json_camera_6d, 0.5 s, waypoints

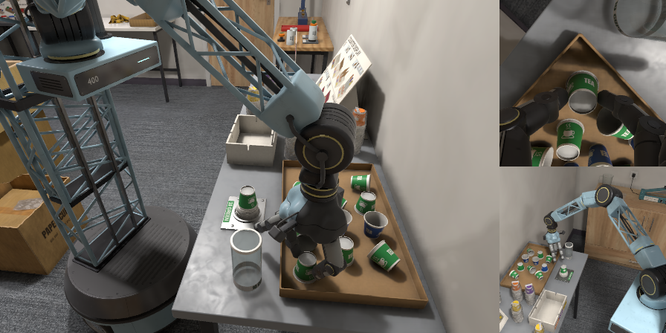R 115 184 599, 1 81 58, -59 -47 66, 35, tips 0 -30 176, 30 121 161, 0 28 179, -30 121 161. Base. Camera 1387, -2 -82 -58
{"arm": {"position": [0.115, 0.184, 0.599], "rotation": [-0.810, 0.352, -0.470, -0.587, -0.466, 0.663], "gripper": 0.035, "thumb": [0.000, -0.030, 0.176], "index": [0.030, 0.121, 0.161], "middle": [0.000, 0.028, 0.179], "ring": [-0.030, 0.121, 0.161]}, "base": [0.000, 0.000, 0.000]}

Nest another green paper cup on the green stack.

{"arm": {"position": [0.099, 0.131, 0.591], "rotation": [-0.810, 0.352, -0.470, -0.587, -0.466, 0.663], "gripper": 0.031, "thumb": [0.000, -0.030, 0.176], "index": [0.030, 0.120, 0.161], "middle": [0.000, 0.025, 0.178], "ring": [-0.030, 0.120, 0.160]}, "base": [0.000, 0.000, 0.000]}
